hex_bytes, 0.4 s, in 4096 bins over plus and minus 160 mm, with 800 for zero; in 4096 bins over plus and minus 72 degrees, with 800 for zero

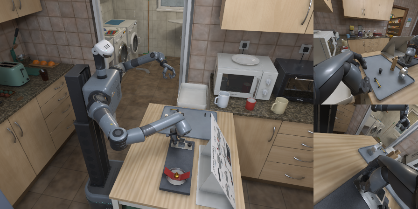R 107 948 976, -1 100 -1, -18 1 98, 20, tips 17 29 124, 25 65 124, 6 67 124, -13 41 66. L 95 784 1503, -9 75 -65, -95 13 28, 12, tips 17 -26 108, 26 -66 109, 6 -44 74, -13 -40 66. Base. Camera 1005, 0 56 83, 100 0 0

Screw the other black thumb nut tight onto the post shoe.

7F080F7FE7FA806CCECC97FE72E83D7FF85181380084F8157FF801810800800800800800800DF0800800800800800800800800800800800800800800800
